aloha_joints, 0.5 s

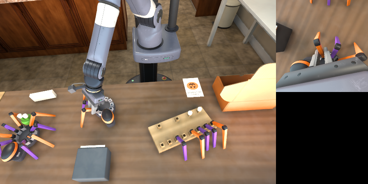R joints 32 47 90 -17 23 34, 501 -309 66, 25 -29 -92, -78 -63 -1, 17. Torso joints 511. Base. Camera 876 -65 687, -59 -3 -80, 4 100 -7
[0.564, 0.819, 1.562, -0.303, 0.398, 0.585, 0.15, 0.511, 0.000, 0.000, 0.000]

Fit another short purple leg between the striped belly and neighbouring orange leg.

[0.562, 0.765, 1.560, -0.269, 0.451, 0.550, 0.15, 0.511, 0.000, 0.000, 0.000]
